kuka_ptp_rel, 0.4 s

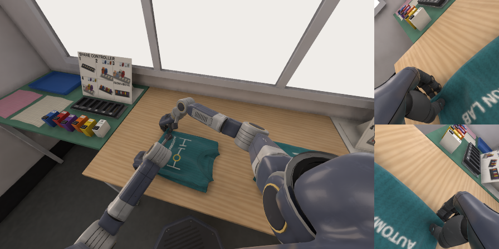R joints 24 59 -74 56 74 -55 -36, 603 -77 825, -2 -4 -100, 53 84 -5, 2, tips 16 41 122, 16 60 125, 3 57 124, -13 53 122, -27 54 109. L joints -1 23 -49 92 -18 -108 88, 434 56 824, -3 -4 -100, -70 -71 5, 4, tips 19 -42 122, 25 -61 125, 5 -60 125, -12 -55 122, -27 -56 109. Torso joints 595. Base. Camera 108 -26 1453, 62 -21 -76, -32 -95 0

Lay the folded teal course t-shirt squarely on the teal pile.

R: PTP_REL {A1 -0.12, A2 0.95, A3 0.87, A4 0.39, A5 -0.04, A6 -0.76, A7 1.34}
R: GRIP(0.0)
R: SET_index({index_x 0.4, index_y -1.1, index_z 0.0})
R: SET_middle({middle_x 0.8, middle_y -1.3, middle_z 0.7})
R: SET_ring({ring_x -0.1, ring_y -1.1, ring_z 0.4})
R: SET_little({little_x -0.1, little_y -1.0, little_z 0.0})
L: PTP_REL {A1 0.66, A2 1.00, A3 -0.02, A4 1.06, A5 -0.53, A6 -0.47, A7 -2.22}
L: GRIP(0.0)
L: SET_little({little_x -0.1, little_y 1.0, little_z 0.0})
